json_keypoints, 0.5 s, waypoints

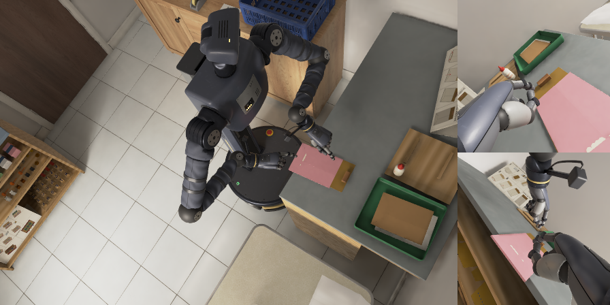R 267 -84 853, 40 24 -89, 74 49 46, 0, tips 33 78 94, 29 110 121, 5 40 64, -10 38 59, -22 37 54. L 394 45 871, 15 -2 -99, -98 11 -15, 0, tips 33 -78 94, 29 -110 121, 6 -40 64, -10 -37 59, -22 -38 54. Base. Camera 717 -478 2454, -40 18 -90, 81 53 -25
{"right": {"points": [219.0, -112.6, 959.4, 259.2, -88.6, 848.4, 274.0, -78.9, 857.7], "thumb": [32.9, 78.2, 94.2], "index": [28.6, 109.6, 121.2], "middle": [5.5, 39.9, 64.1], "ring": [-9.7, 38.0, 58.6], "little": [-21.9, 37.2, 54.4]}, "left": {"points": [375.6, 47.5, 989.6, 384.0, 45.7, 869.5, 403.7, 43.5, 872.6], "thumb": [33.1, -77.7, 94.2], "index": [28.9, -109.6, 121.1], "middle": [5.5, -40.4, 64.3], "ring": [-9.8, -37.2, 58.9], "little": [-21.8, -37.7, 54.4]}, "base": [0.0, 0.0, 0.000]}

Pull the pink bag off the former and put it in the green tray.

{"right": {"points": [154.5, -91.0, 964.8, 222.6, -55.0, 872.2, 235.2, -48.3, 886.2], "index": [28.6, 108.8, 121.7], "middle": [5.5, 39.9, 64.0], "ring": [-9.8, 38.1, 58.5], "little": [-21.2, 36.8, 55.2]}, "left": {"points": [514.0, -6.2, 1001.2, 510.4, -7.3, 880.8, 530.4, -6.5, 881.9], "thumb": [33.3, -77.5, 95.1], "index": [29.1, -109.7, 121.0], "middle": [5.4, -39.7, 64.3], "ring": [-9.7, -37.7, 58.2], "little": [-21.5, -37.8, 54.3]}, "base": [-0.1, 0.0, 0.000]}
